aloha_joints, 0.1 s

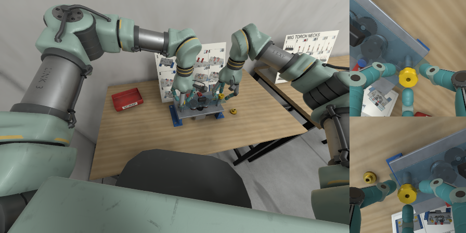R joints 89 29 -79 85 -136 124 136, 559 -161 152, 0 0 -100, 56 83 0, 39, tips 0 -27 147, 24 13 146, -24 14 147. L joints 107 15 -106 95 -102 92 -131, 491 27 151, 0 0 -100, -100 -1 0, 39, tips 0 27 147, 24 -14 147, -24 -14 146. Torso joints 321. Base. Camera 101 9 547, 59 8 -80, 14 -99 0
[1.867, 0.266, -1.854, 1.652, -1.784, 1.614, -2.295, 0.27, 0.000, 0.027, 0.147, 0.024, -0.014, 0.147, -0.024, -0.014, 0.146, 1.547, 0.511, -1.379, 1.488, -2.368, 2.168, 2.379, 0.27, 0.000, -0.027, 0.147, 0.024, 0.013, 0.146, -0.024, 0.014, 0.147, 0.321, 0.000, 0.000, 0.000]

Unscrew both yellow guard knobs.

[1.867, 0.266, -1.854, 1.654, -1.785, 1.614, -2.291, 0.16, 0.000, 0.020, 0.147, 0.019, -0.011, 0.147, -0.015, -0.009, 0.146, 1.551, 0.509, -1.387, 1.486, -2.370, 2.170, 2.370, 0.15, 0.000, -0.022, 0.147, 0.015, 0.008, 0.147, -0.017, 0.010, 0.147, 0.321, 0.000, 0.000, 0.000]
